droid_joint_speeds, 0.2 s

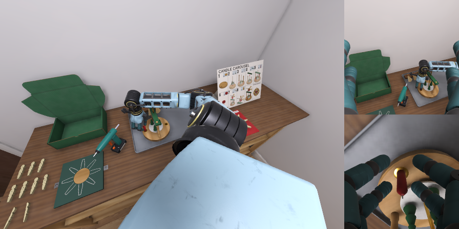R joints 20 58 -30 104 -123 88 -75, 444 -345 77, 6 -2 -100, 21 -98 3, 24, tips 19 -20 131, 19 20 131, -19 20 131, -19 -20 131. L joints 72 43 2 124 -79 79 -72, 349 135 685, 47 -88 -7, -88 -47 -1, 112, tips 19 66 131, 19 -66 131, -19 -66 131, -19 66 131. Torso joints 758. Base. Head -63 49. Camera 89 -69 655, 30 -58 -76, -89 -46 0

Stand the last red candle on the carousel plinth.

[0.23, 0.16, 0.17, 0.25, 0.29, 0.40, 0.08, 0.78, 0.000, 0.000, 0.000, 0.000, 0.000, 0.000, 0.000, 0.000, 0.000, 0.000, 0.000, 0.000, 0.00, 0.00, 0.00, 0.00, 0.00, 0.00, 0.00, 0.00, 0.000, 0.000, 0.000, 0.000, 0.000, 0.000, 0.000, 0.000, 0.000, 0.000, 0.000, 0.000, -0.001, 0.000, 0.000, 0.00, 0.00, 0.00]
